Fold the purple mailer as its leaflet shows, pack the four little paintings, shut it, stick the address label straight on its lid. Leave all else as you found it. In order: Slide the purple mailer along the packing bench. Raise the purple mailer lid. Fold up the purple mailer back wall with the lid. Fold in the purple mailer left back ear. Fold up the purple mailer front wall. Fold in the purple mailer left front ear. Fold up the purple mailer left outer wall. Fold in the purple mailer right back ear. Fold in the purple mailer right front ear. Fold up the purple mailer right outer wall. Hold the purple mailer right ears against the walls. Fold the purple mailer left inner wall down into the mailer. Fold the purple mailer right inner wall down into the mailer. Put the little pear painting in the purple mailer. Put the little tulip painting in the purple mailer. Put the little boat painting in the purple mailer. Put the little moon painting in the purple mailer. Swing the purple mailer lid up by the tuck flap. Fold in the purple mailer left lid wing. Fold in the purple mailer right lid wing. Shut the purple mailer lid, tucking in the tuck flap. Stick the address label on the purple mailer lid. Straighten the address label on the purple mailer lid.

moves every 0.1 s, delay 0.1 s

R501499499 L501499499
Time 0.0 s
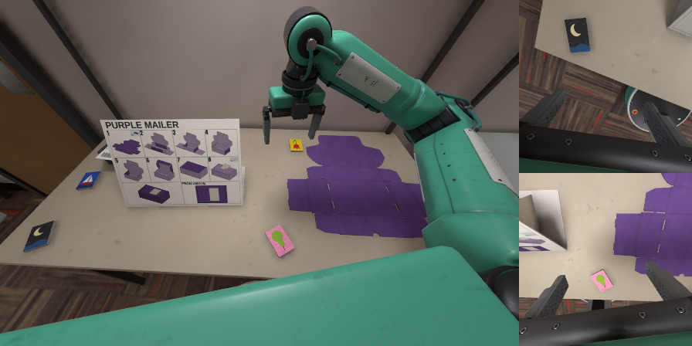C550 R519572340501600500598499518110e603556335 L349583284500600500599500517110e347529191

R501497499 L501497499
R501492499e500493500 L501491499e499494502
R501484499e500485500 L501483499e499485502
R502477499e500479500 L502477499e499480502
R502474499e499478500 L502474499e499481502
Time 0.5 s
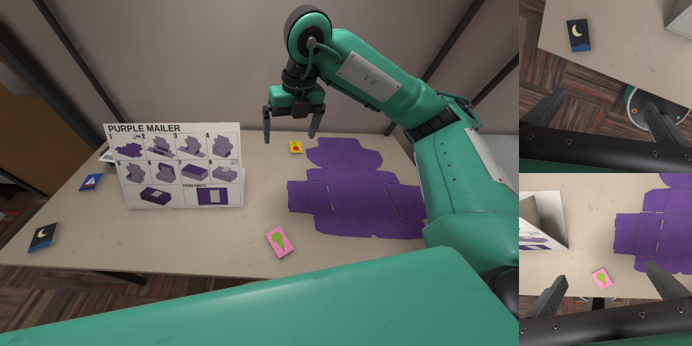C550 R519571340501600500598499518110e603557335 L349582284500600500599500517110e347530191

R501476499e499479501 L501476499e499483502
R501481499e499482500 L501480499e499484502
R501482499e500483500 L501481499e498485502
R501480499e500481500 L501479499e498482502
R501477499e500478500 L501477499e499479502
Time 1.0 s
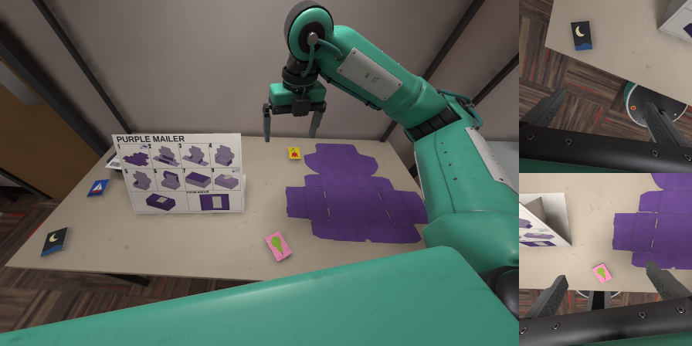C550 R519570340501600500598499518110e603556335 L349581284500600500599500517110e347530191

R502478499e500479500 L502478499e499480502
R502479499e500481500 L502479499e499481502
R501483499e500483500 L501482499e499482502
R501490499e501488500 L501489499e499486501
hold
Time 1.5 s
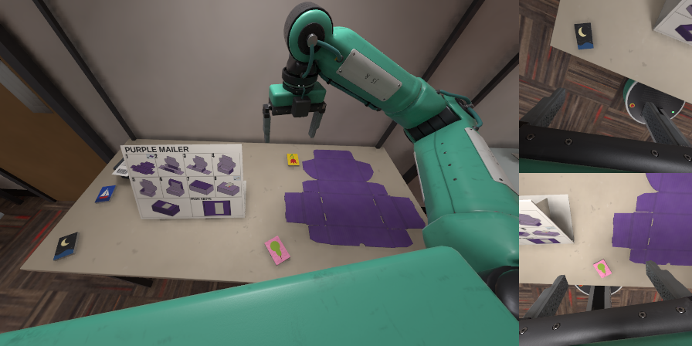C550 R519571340501600500598499518110e603556335 L349582284500600500599500517110e347530191

hold
L501499499
hold
R501499499
B499499499
B495494498
